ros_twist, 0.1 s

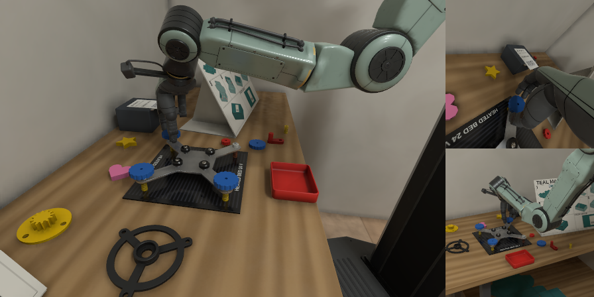R 645 -198 64, 0 0 -100, 17 -99 0, 50, tips 19 22 149, 31 91 150, 8 90 150, -13 48 79. Camera 611 375 317, -16 -86 -48, -99 17 2

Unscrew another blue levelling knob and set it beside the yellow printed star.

twist: {linear: {x: 0.000, y: 0.000, z: 0.000}, angular: {x: 0.00, y: 0.00, z: 0.00}}
gripper: {position: 0.047}
thumb: {thumb_x: 0.002, thumb_y: 0.018, thumb_z: 0.000}
index: {index_x: 0.000, index_y: -0.039, index_z: 0.000}
middle: {middle_x: 0.001, middle_y: -0.018, middle_z: 0.000}
ring: {ring_x: 0.000, ring_y: 0.000, ring_z: 0.000}
